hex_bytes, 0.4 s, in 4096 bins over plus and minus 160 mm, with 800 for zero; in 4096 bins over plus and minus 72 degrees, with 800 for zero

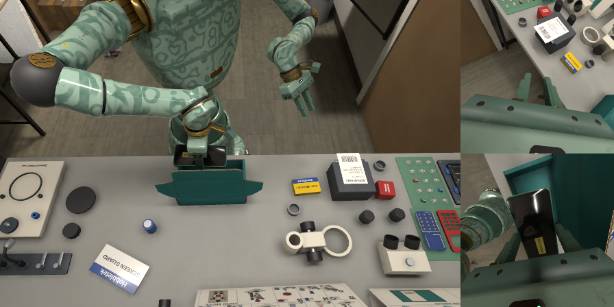R -86 704 433, -3 100 0, -2 0 -100, 71. L 257 745 629, 48 74 -47, -69 -2 -72, 26. Base. Camera 1683, 0 85 52, 100 0 0

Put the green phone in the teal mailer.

9127C8BB67F58057CA717800800800800800800C31800800800
